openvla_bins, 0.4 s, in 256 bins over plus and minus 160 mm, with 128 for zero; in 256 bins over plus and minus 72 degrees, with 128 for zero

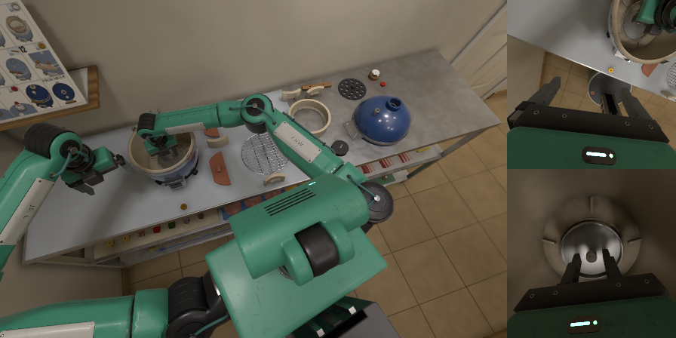R -348 -57 987, 1 41 91, 89 -42 18, 40. L -404 34 673, 1 41 91, 87 -45 19, 110. Base. Camera 940, -1 -41 -91

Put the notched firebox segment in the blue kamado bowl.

128 103 71 128 134 142 92 128 128 128 128 128 128 255 128 128 128
